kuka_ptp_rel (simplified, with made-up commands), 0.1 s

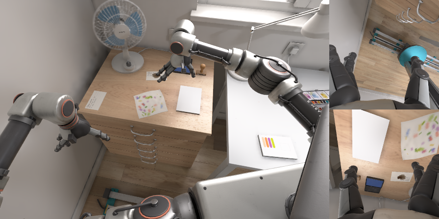R joints 92 -8 -82 55 88 -98 -27, 666 74 148, 0 0 -100, 0 100 0, 126, tips 0 -76 145, 23 103 129, 0 74 147, -23 103 129. L joints 43 93 -36 110 -86 95 -71, 392 499 136, 0 0 -100, 0 -100 0, 126, tips 0 76 145, 23 -102 129, 0 -74 147, -23 -102 129. Torso joints 553. Base. Camera 78 250 754, 55 -10 -83, -17 -99 1

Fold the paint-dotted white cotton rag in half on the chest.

R: PTP_REL {A1 -0.05, A2 -0.03, A3 -0.01, A4 -0.25, A5 0.00, A6 0.05, A7 -0.22}
L: PTP_REL {A1 0.07, A2 -0.34, A3 0.14, A4 -0.07, A5 -0.20, A6 0.35, A7 0.14}
SET_base({forward 3.8, left 7.3, turn_left 2.56})
